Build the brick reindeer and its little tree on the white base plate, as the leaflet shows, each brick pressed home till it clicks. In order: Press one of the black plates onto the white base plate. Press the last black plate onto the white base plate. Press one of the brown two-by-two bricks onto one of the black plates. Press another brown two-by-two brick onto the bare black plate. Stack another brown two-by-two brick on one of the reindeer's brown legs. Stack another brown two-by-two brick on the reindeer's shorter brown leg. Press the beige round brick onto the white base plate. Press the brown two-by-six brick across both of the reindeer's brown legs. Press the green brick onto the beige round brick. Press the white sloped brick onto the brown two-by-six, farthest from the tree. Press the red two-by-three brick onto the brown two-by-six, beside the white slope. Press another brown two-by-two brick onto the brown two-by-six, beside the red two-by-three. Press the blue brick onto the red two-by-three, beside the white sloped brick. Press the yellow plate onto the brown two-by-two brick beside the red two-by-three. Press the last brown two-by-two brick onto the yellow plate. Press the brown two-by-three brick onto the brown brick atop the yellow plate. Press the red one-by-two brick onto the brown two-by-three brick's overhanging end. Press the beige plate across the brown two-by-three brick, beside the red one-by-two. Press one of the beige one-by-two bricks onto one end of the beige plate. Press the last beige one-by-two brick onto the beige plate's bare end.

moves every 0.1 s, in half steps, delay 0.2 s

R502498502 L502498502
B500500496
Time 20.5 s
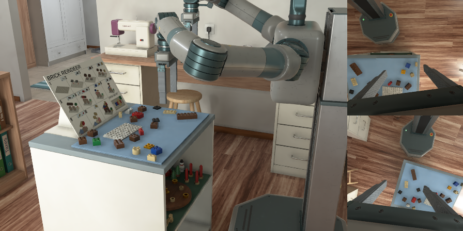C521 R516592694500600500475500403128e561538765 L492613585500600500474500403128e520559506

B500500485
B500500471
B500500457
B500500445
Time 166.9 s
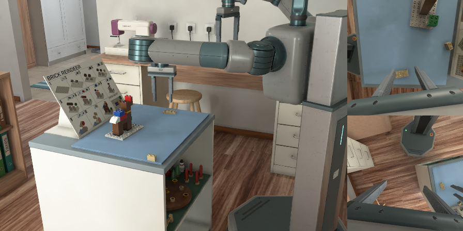C521 R564592743501600500429500429128e638538781 L483653688500600500403500522067e468571603

L525526526
hold
hold
L502498500502500500500
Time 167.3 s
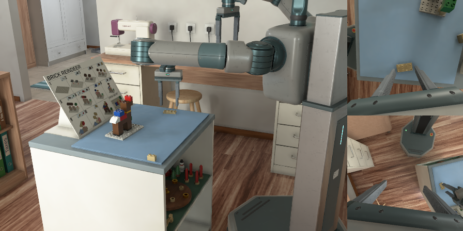C521 R564592743501600500429500429128e638538781 L490660695500600499401500516067e469575614

hold
hold
L502516498
L504532497
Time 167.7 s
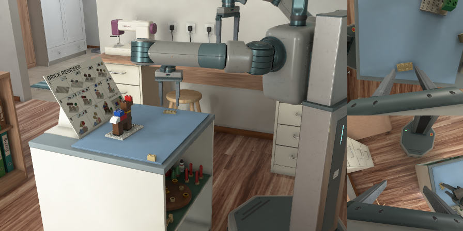C521 R564592743501600500429500429128e638538781 L490660695500600500401500516067e469576614

L504542497
L504538497
L502524500
hold
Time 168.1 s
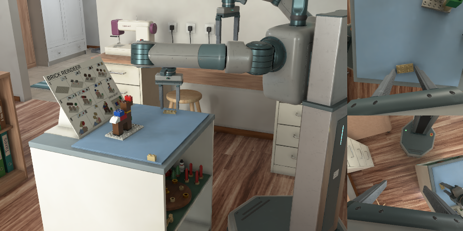C521 R564592743501600500429500429128e638538781 L490665695500600500401500516067e469578615

hold
L502498498500502500460
L502498498500502500460
L502498498500500500460
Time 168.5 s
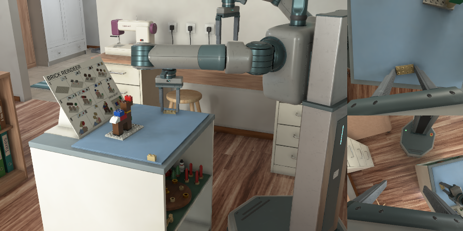C521 R564592743501600500429500429128e638538781 L490668695500600500401500516066e469580615

L502498500500500500490
L502498500500500500490
L502498500500500500490
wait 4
L489478484500504500500
L473456466500506500500e497472462
Re498498500 L455430445500510500500
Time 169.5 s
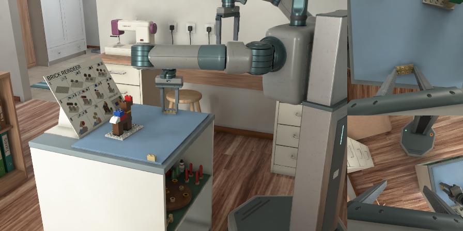C521 R564592743501600500429500429128e638538781 L490668695500600500401500517057e469580614

L444416431500512500500
L437406422500514500500
L436408416498514500500
L434408417498514500500
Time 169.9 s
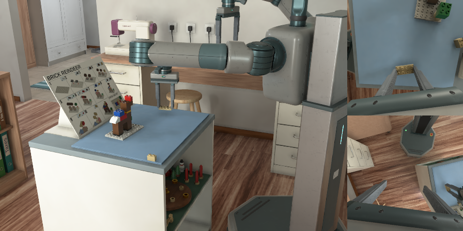C521 R564592743500600500429500429128e639538781 L484658688500600500402500521057e468574605

L434408417498514500500
L431410415500514500500
L431412413498514500500
L429416412498514500500
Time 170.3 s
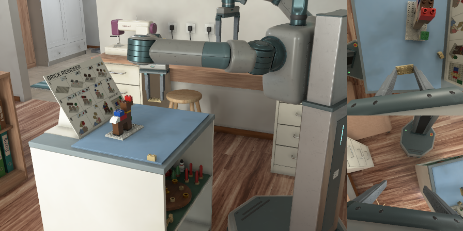C521 R564592743501600500429500429128e639538781 L471641672500600500405500530057e470567585

L428420410498514500500
L426428406498514500500
L423440404500514502500e520490435
L426470408498514502500e519502439
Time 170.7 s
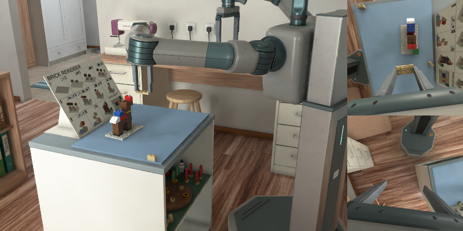C521 R564592743501600500429500429128e639538781 L460629659501600500407501537057e472566575

L434502417500512502500e515514450
L455530441498512500500e509518470
L473546466
L492542487498506502500
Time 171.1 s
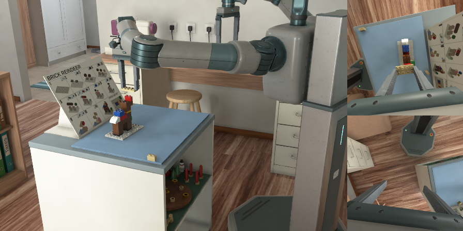C521 R564592743501600500429500429128e639538781 L446624642501600501411500545057e476567562

L499532496
hold
hold
hold
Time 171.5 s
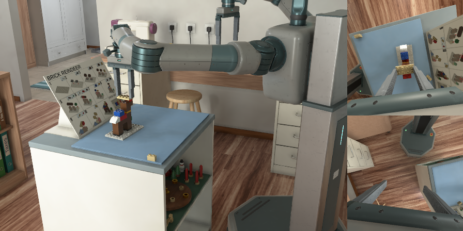C521 R564592743501600500429500429128e639538781 L444630639500600500412500548057e476569561

hold
L501502508
L502506512
L502508512
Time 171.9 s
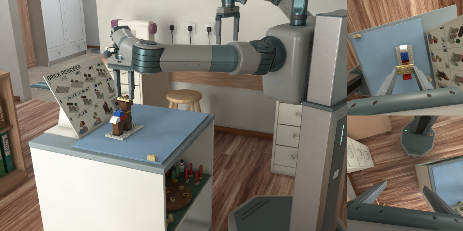C521 R564592743501600500429500429128e639538781 L444631639500600500413500548057e477569561

L503506506
L502506502
L502510500
L502520500
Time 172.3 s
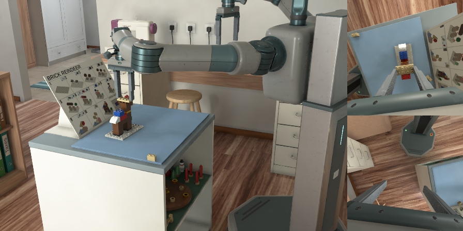C521 R564592743501600500429500429128e639538781 L444633641500600500412500548057e476569562

L502526500
L502530500
hold
hold
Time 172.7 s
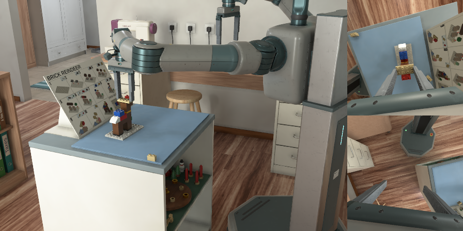C521 R564592743500600500429500429128e638538781 L444635641500600500413499548057e476570562

hold
L502508498
L502500498
L502496500
L502496500500500500514
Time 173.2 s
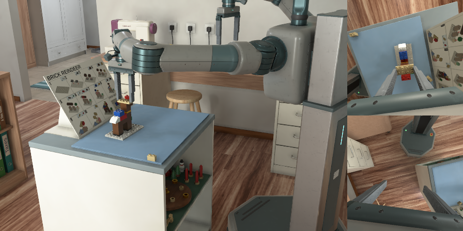C521 R564592743501600500429500429128e638538781 L444634641500600500413500548057e476570562

hold
hold
L504498499
L504494499500498500500
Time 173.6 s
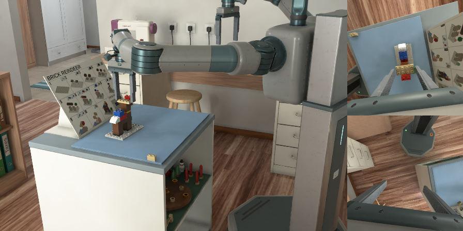C521 R564592743501600500429500429128e638538781 L443634641500600500413500548071e476570562

L504472499500492500500
L501446504500486500500
L495430525500480500500
L486432554500474500460
L477464582500472500460e476468590
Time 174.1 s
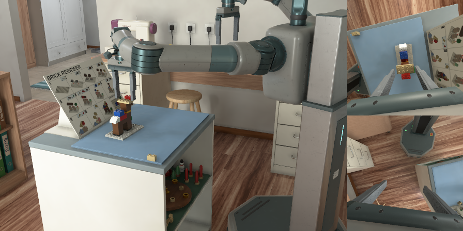C521 R564592743501600500429500429128e639538781 L443630641500600500410500544071e476568563

L472502601500472500477
L471538605500472502500
L471558605500472502500
L472572599500470502500
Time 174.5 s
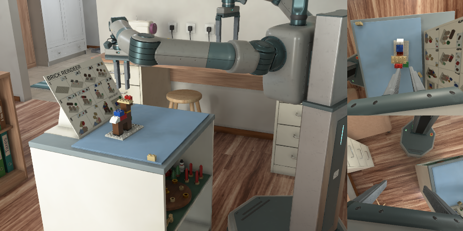C521 R564592743501600500429500429128e639538781 L440624652501600500405501531029e473565574

L473578595500470502500
L475588586500470502500e490532600
L478594577500472502500e494538591
L481598564500472502500e497544582
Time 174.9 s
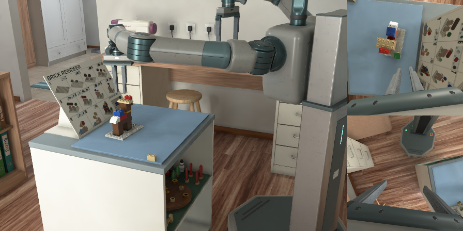C521 R564592743501600500429500429128e638538781 L434637671501600500401501512027e469569596

L485596550502472502500e498544567
L492584532502474502500e500540545
L495568517502478502500e500536531
L499542508
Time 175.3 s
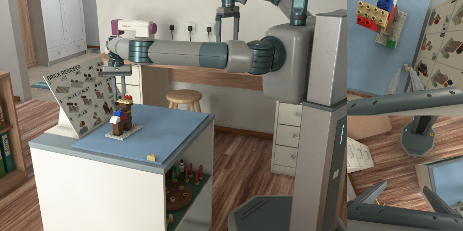C521 R564592743501600500429500429128e639538781 L431651681501600499400501498027e468574606

L500520502500494502500
hold
hold
hold
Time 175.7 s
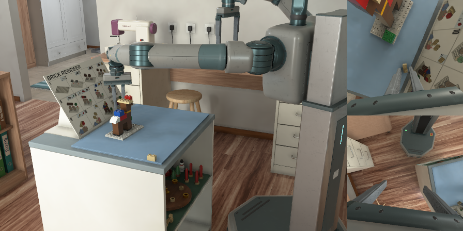C521 R564592743501600500429500429128e639537781 L430660684501600500401501488027e468578609

hold
L502514502
L502530502500502500500
L504540501
